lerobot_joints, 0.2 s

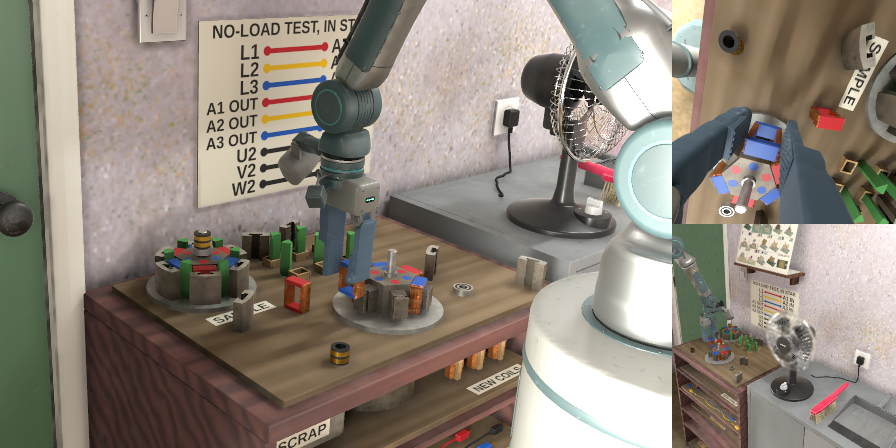R joints 5 38 115 -1 26 94, 521 -45 101, 1 -1 -100, 99 -14 1, 37. Torso joints 304. Camera -204 929 604, 56 -75 -34, -79 -61 6
{"j1.pos": 5.1, "j2.pos": 38.0, "j3.pos": 114.9, "j4.pos": -0.8, "j5.pos": 26.2, "j6.pos": 93.8, "grip.pos": 41, "t1.pos": 304.5}

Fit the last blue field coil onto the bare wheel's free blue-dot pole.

{"j1.pos": 4.9, "j2.pos": 40.8, "j3.pos": 115.2, "j4.pos": 0.2, "j5.pos": 23.0, "j6.pos": 94.3, "grip.pos": 31, "t1.pos": 304.5}
